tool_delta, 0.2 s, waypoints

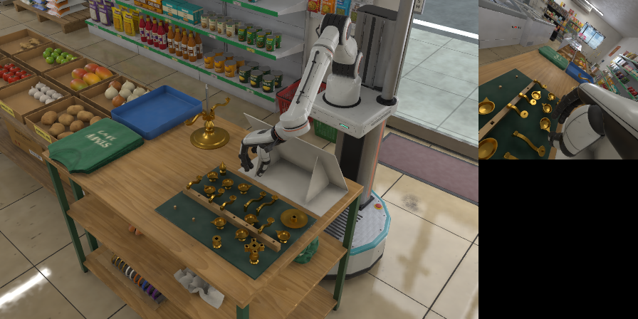R 43 1062 1335, -5 100 2, -75 -5 66, 28, tips 21 42 176, 33 91 178, 9 91 178, -14 57 94, -31 56 85. Base. Camera 2041, -1 61 79, 100 1 0

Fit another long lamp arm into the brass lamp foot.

R513456509501503500501t500500500r500500499l501500499 B500500500
